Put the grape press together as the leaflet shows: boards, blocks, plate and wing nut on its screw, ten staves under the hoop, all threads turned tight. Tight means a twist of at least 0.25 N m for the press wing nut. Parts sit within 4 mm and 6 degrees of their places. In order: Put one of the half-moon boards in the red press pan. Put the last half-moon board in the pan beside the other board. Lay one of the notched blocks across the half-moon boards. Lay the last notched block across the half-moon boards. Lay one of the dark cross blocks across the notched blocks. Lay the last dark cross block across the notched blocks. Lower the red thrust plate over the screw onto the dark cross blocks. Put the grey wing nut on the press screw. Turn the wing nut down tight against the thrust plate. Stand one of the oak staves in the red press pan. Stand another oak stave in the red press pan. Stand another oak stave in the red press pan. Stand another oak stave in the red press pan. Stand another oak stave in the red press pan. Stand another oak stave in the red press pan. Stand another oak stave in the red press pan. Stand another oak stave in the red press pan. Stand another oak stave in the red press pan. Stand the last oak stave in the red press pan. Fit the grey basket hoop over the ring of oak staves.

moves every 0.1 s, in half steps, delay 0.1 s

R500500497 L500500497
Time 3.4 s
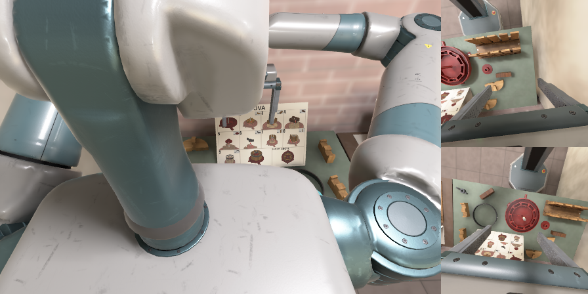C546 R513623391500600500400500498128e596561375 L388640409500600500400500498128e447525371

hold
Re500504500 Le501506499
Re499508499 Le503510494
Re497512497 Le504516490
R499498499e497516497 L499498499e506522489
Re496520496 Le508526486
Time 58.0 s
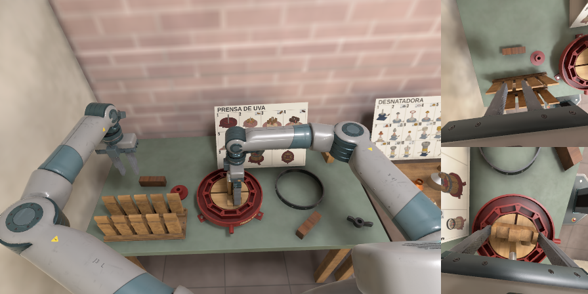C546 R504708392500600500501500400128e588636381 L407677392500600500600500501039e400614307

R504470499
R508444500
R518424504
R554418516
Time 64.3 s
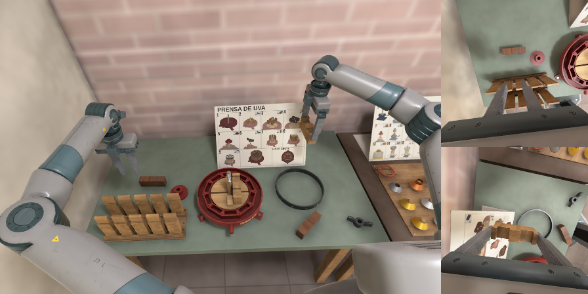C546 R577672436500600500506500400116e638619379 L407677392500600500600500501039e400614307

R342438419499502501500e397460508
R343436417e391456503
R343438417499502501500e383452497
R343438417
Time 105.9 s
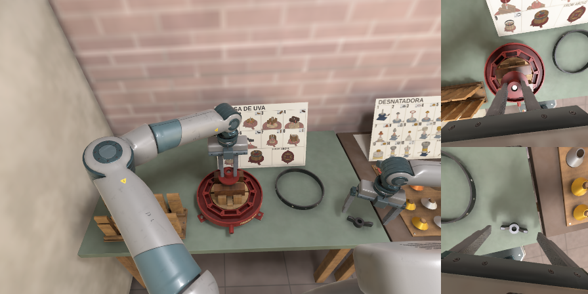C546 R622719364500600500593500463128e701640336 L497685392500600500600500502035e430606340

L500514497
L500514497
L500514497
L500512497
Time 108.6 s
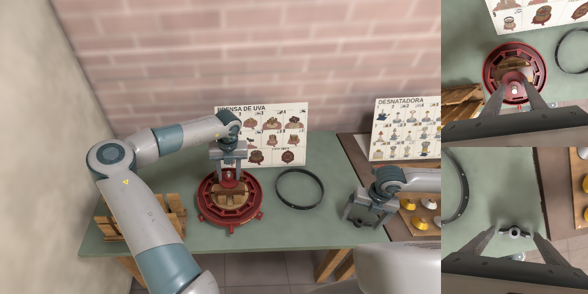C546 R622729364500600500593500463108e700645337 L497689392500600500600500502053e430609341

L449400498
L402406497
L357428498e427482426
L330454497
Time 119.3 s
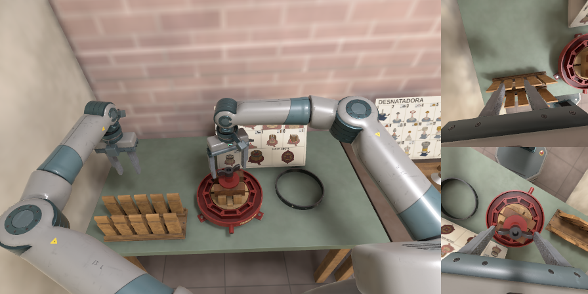C546 R497681393500600500406500465108e580610375 L407675391500600500600500502053e399615306

R549498576
R573500563
R587500537
R589502512
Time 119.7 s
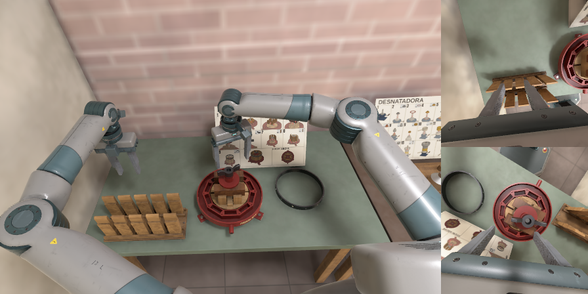C546 R504680406500600500406500465108e586611377 L407675391500600500600500502053e399615306

R583502486e585486513
R573500468
R557500450
R540500436
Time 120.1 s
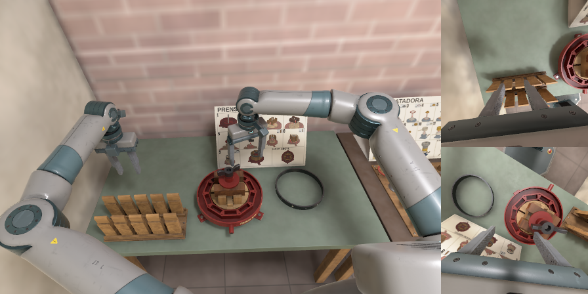C546 R517680404500600500406500465108e600609379 L407675391500600500600500502053e399615306

R517502428
R495502425
R471502432
R453502445
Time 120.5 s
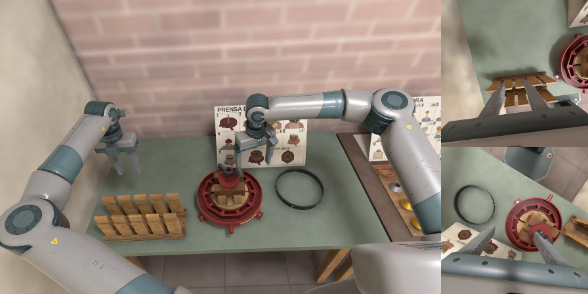C546 R519681393500600501406500465108e602607379 L407675391500600500600500502053e399615306

R439502465e436494491
R431502488e426500490
R431502511
R440502533
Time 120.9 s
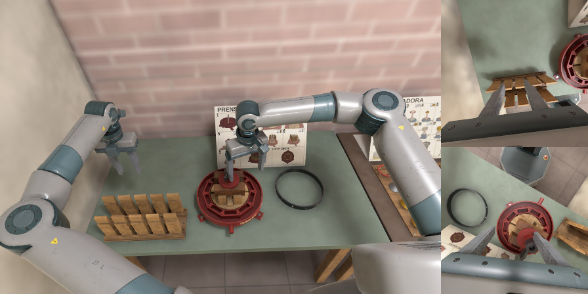C546 R510681389500600500406500465107e592607377 L407675391500600500600500502053e400615306

R457502553
R477502567
R501502571
R524502568
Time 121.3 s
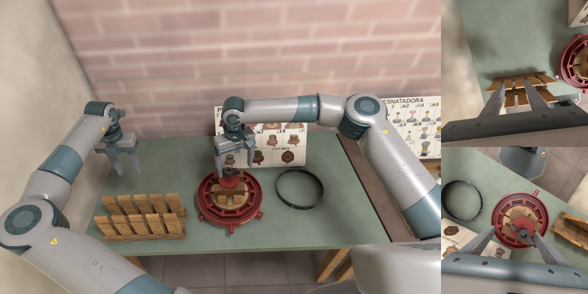C546 R503681395501600499406500465108e585609376 L407675391500600500600500502053e399615306

R545502557
R561502540
R571502519e565492510
R576502496
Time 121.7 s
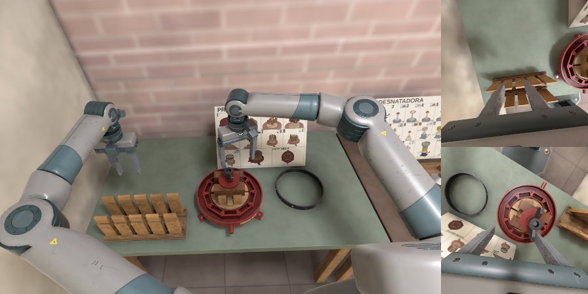C546 R507681405500600499406500465108e588612378 L407675391500600500600500502053e399615306

R570500471
R557502450
R537500436
R516502426
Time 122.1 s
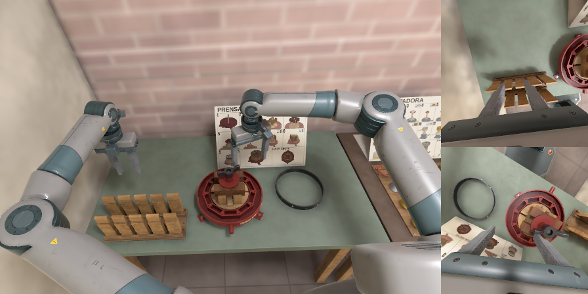C546 R518681403500600500406500465108e600609379 L407675391500600500600500502053e399615306

R491502427
R468502433
R450502448e450492494
R435502467
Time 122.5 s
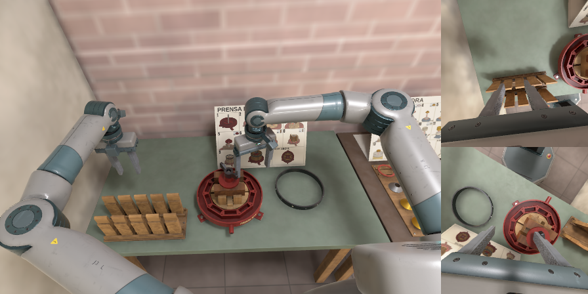C546 R518682391500600501406500465108e600607378 L407675391500600500600500502053e399615306

R431502491
R431502514
R441502538
R457502556
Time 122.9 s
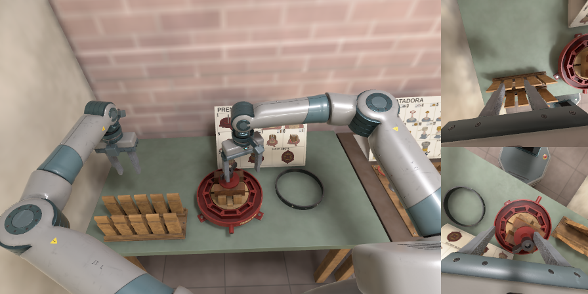C546 R508682389501600500406501465107e592608377 L407675391500600500600500502053e399615306

R480502567
R504502571
R528502566e507508504
R549502556
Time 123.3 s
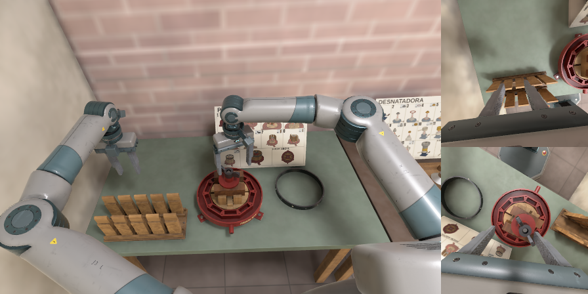C546 R503682400500600499406500465108e585612377 L407675391500600500600500502053e399615306

R564502537
R574502516
R575502492
R569502467
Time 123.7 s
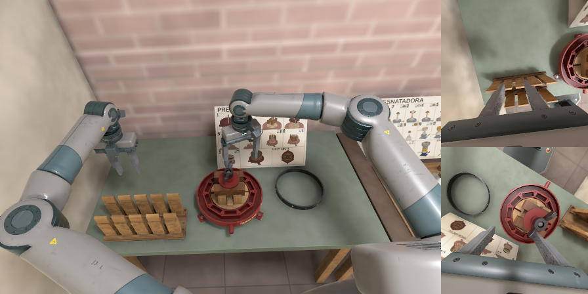C546 R512682406500600500406500465108e595611379 L407675391500600500600500502053e399615306

R554502447e562482502
R534500433
R510500426
R488500427
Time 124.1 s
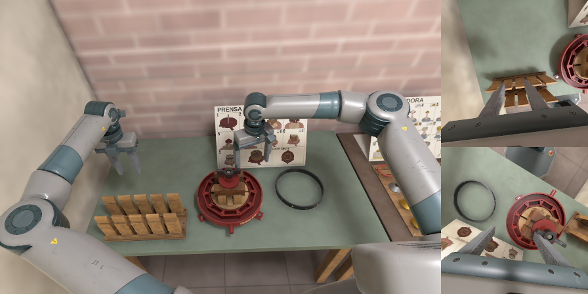C546 R520683400500600501406500465108e602609379 L407675391500600500600500502053e399615306

R465502435
R447502451
R440502467
R445502485
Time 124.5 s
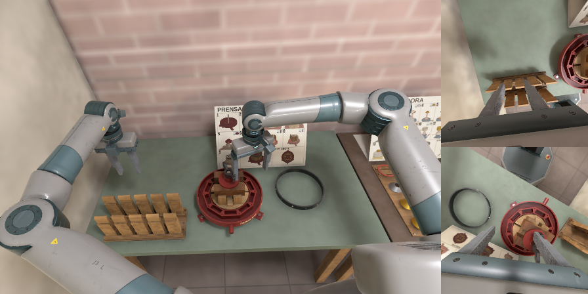C546 R516682390500600500406500465107e600607378 L407675391500600500600500502053e400615306

R459502496
R477502500
hold
hold
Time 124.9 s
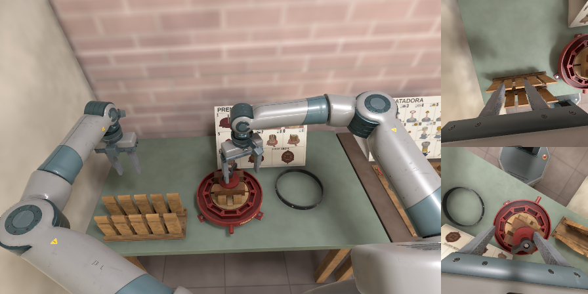C546 R508683388500600500406500465107e592608378 L407675391500600500600500502053e400615306

hold
hold
R497500500
R492500500
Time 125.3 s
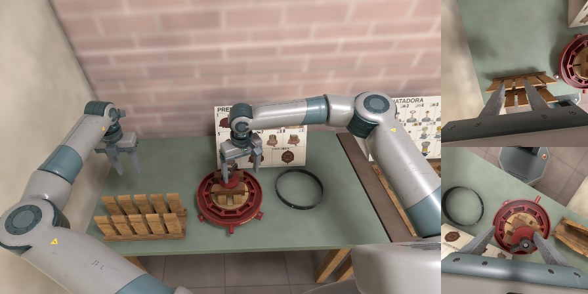C546 R508683388500600500406500465107e592608378 L407675391500600500600500502053e400615306

R489500503
R487500504501500501500
R489502506
R490502507
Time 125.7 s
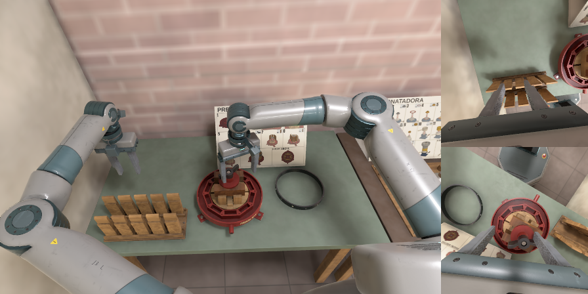C546 R506683389500600500406500465107e590609377 L407675391500600500600500502053e399615306

R490502507
R490500507
R492500509
R490500510
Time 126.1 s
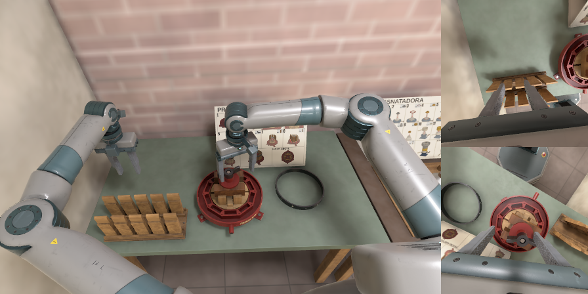C546 R504683390500600500406500465108e588610377 L407675391500600500600500502053e399615306

R492500511e486498497
R492500514
R503500497
hold
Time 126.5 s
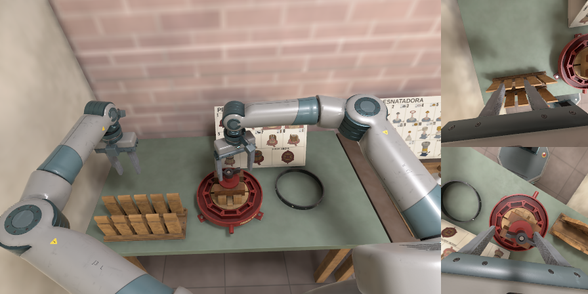C546 R503683391500600500407500464108e586609377 L407675391500600500600500502053e399615306

hold
hold
R503500497500500500500
hold
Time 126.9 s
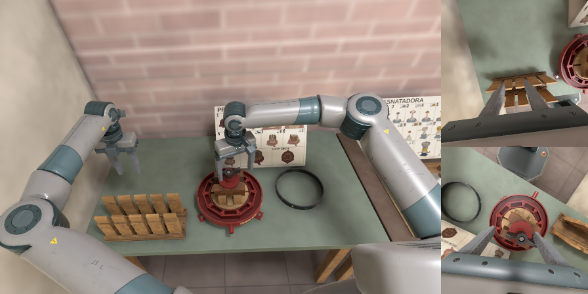C546 R503683391500600500406500465108e587609377 L407675391500600500600500502053e399615306

R500502503
R496502516
R493502524
R493500521500502500500
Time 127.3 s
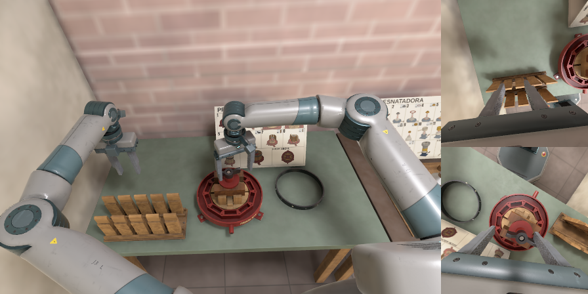C546 R503683391500600500407500464107e587609377 L407675391500600500600500502053e399615306

hold
hold
hold
hold
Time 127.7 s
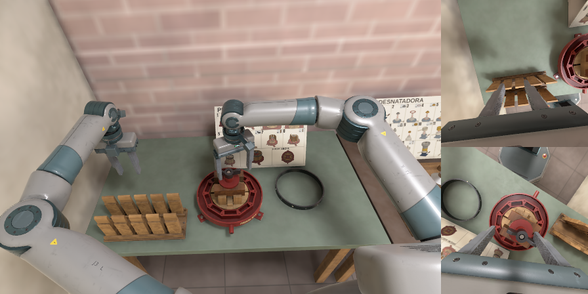C546 R503683392501600499407500463107e585610377 L407675390500600500600500502053e400615306

R504500499 L500502500500500500478
R511498489 L503500500
R511486486 L507492498
R510470487 L518484493500506500500
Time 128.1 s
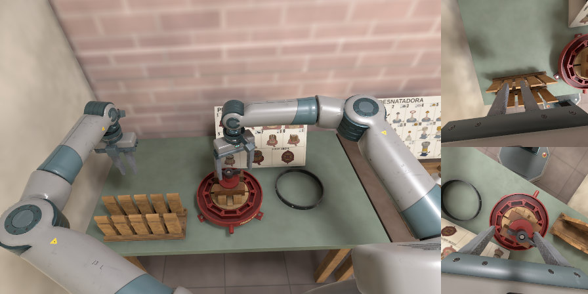C546 R503683392500600500407500464108e587610377 L407675391500600500600500502031e399615306

R511442491 L542486485500530500500
R521424495 L566500478500558500500
R558418498500500500500 L580518475500586500500
R600424500 L587530473500604500500
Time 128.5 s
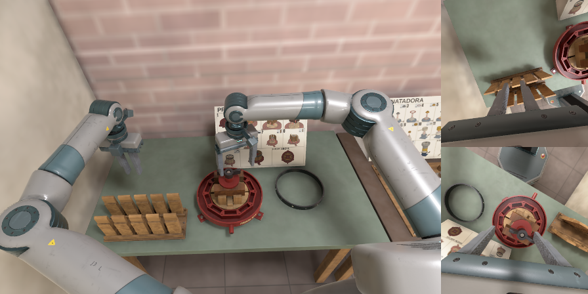C546 R506672391500600500406500465108e590604376 L415675388500600500597500477031e399615305

R640444500500498500500e634464502 L587536473500614500500
R664468501e656476501 L587540473500618500500e499514501
R674490499e665492496 L583544472500620500500
R678502501499498499500e670504489 L580548472499620499500
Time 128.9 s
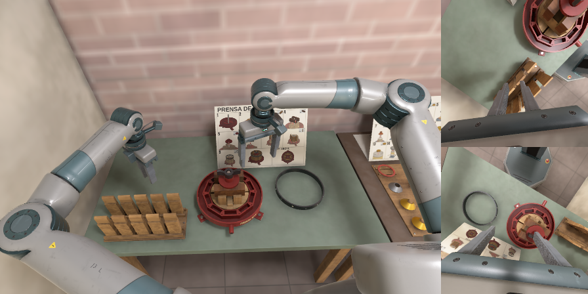C546 R530665392499600501406500465108e614599376 L429681384499600500563501423031e398617305

R680510499e668514482 L579558474499616499500
R680514499499498499500e665520474 L577568475499606499500
R680518499e664524464 L562582479499576499500
R678520498499498499500e661532455 L545592485500544497500
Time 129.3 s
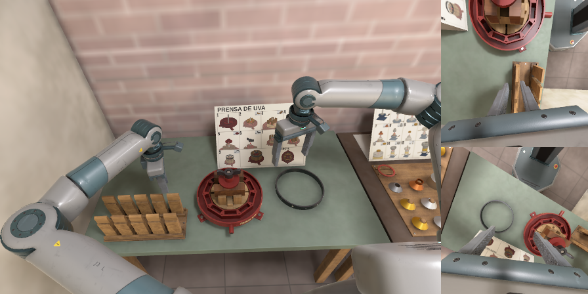C546 R554666392499600501407500464108e635601374 L440689381499600500514500401031e399620307

R668528499e646534450 L523582491
R651534499499498499500e629538450 L510564496
R613538499e594534461 L503538497
R572538498
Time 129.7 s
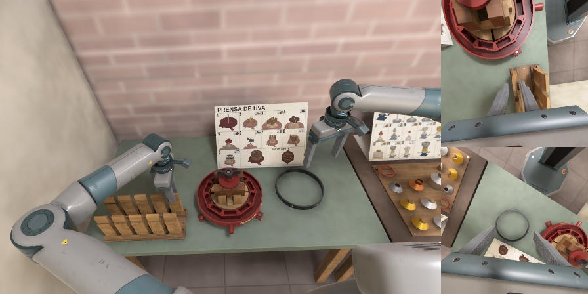C546 R583671393499600500407499463108e664607365 L444702380500600500501500400031e399626308

R535528498
hold
hold
hold
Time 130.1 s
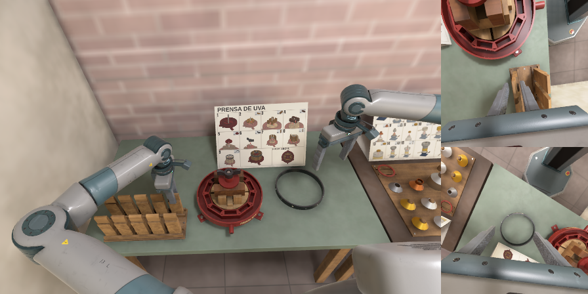C546 R587674393500600500407500463108e667610364 L444703380501600500501500400031e399626308

hold
hold
L501500499500500500468
hold
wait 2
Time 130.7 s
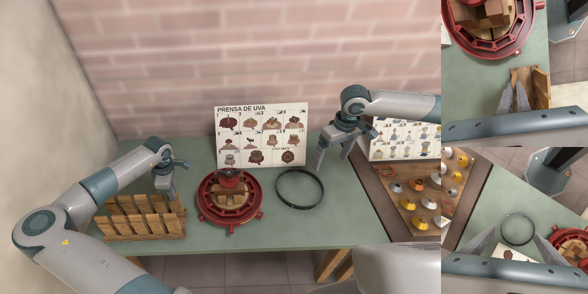C546 R587674393500600500407500463108e667610364 L444703380501600500501500400009e399626308

L501498499
L501484499
L501464499
L504428499501498501500
L508396500501496501500
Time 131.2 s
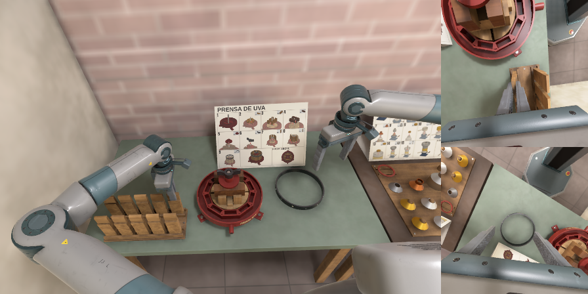C546 R587674393500600500407500463108e667610364 L444700380501600500501500400009e399624308

L521364504500486500500
L538346507499474501500e529424522
L562340513499456501500
L584346517499442501500
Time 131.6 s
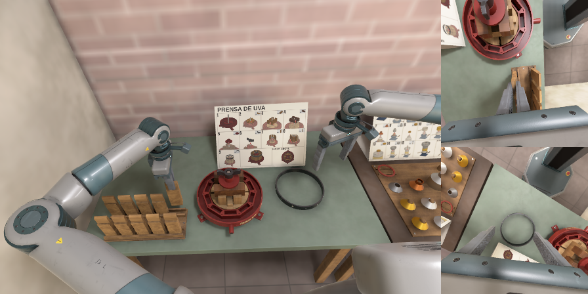C546 R587674393500600500407500463108e667610364 L446682381501600500507500400009e400618309

L606360523500430500500
L622372527500422500500e583408567
L633384529500418500500e596406568
L642392532500418500500e607406568
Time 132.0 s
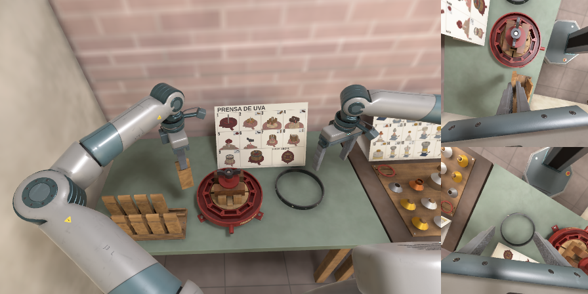C546 R587674393500600500407500463108e667610364 L461658385500600500542500409009e410603318

L646398533500418500500e615412565
L649402533500418500500e625414561
L652412533500418500500
L652430533501418501500
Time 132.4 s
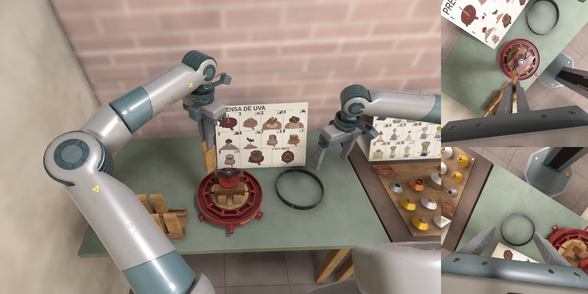C546 R587674393500600500407500463108e667610364 L484641391500600499578500437009e428588329

L643482531503420500500
L628540529503422500500
L598600523501422499500e566510544
L571642516501422499500
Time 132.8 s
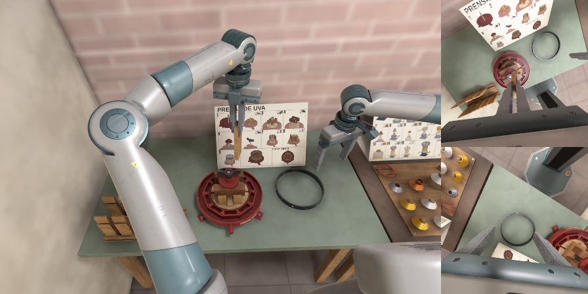C546 R588674393500600500407500463108e667610364 L508635396499600499597501478009e448580337

L545666508501426499500
L528676502501436499500
L516668501501454499500
L507652498499470499500
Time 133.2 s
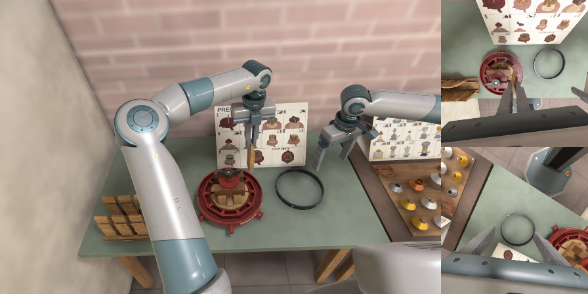C546 R587674393500600500407500463108e667610364 L517659399500600500598501519009e453585344

L503618497500484500500
L503584497e502534518
L501548496e500518508
Le501506504
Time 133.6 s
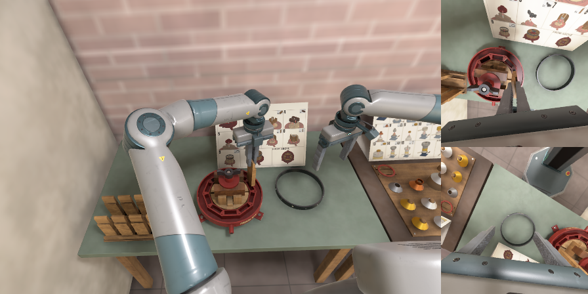C546 R587674393500600500407500463108e667609364 L519680399500600499595500532009e453594349

hold
L499502499
R500502497
hold
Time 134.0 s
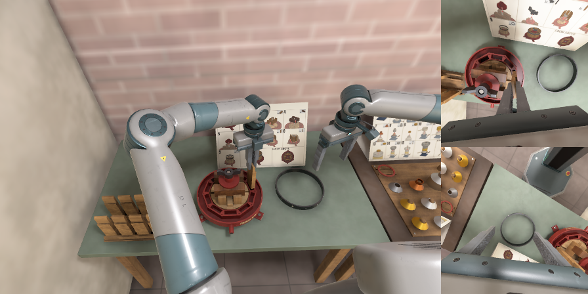C546 R587674393500600500407500463108e667609364 L519683399500600499595500532009e453595349

L499502499
L497504500
L497508500
L497512500
L499514499
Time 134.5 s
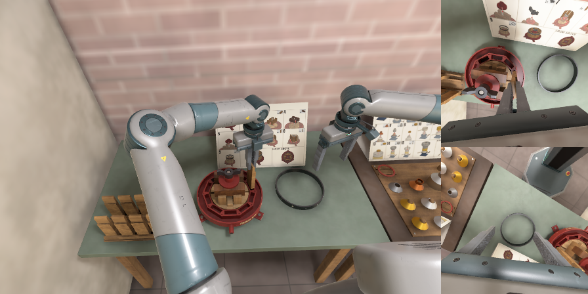C546 R588675393500600500407500463108e667609364 L518684399500600499595500532009e453595349

L499516499
L499516499
L500516497
L500516497
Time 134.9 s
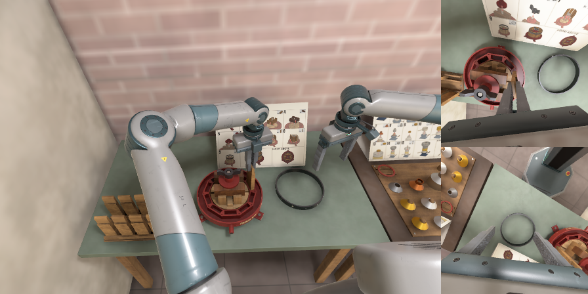C546 R588675393500600500407500463108e667609364 L518686399500600499595501532009e453596350

L500516497
L500516497
L500516497
L500516497
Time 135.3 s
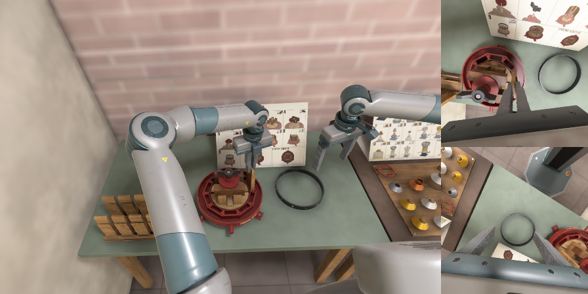C546 R588675393500600500407500463108e667609364 L518689399500600499595500532009e453598350

L499516499
L499516499
L499514499
L500512497
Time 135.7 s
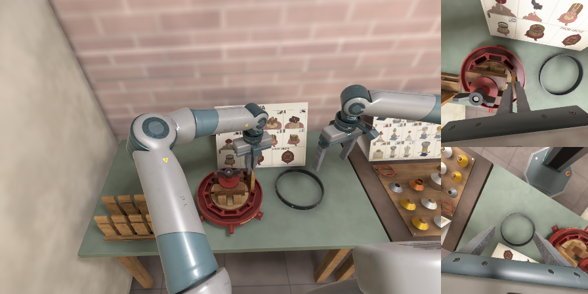C546 R588675393500600500407500463108e667609364 L518691399500600499595500532009e453599351

L500500497
hold
hold
hold
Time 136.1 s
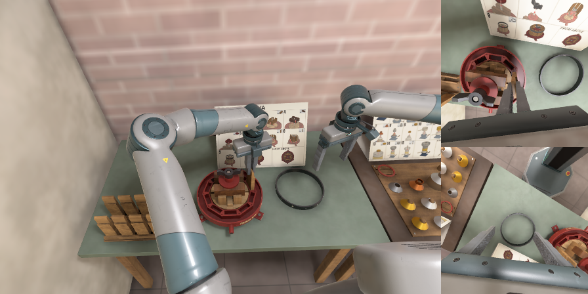C546 R588675393500600500407500463108e667610364 L518691399500600499595500532009e453599351

hold
hold
L499500499500500500523
hold
hold
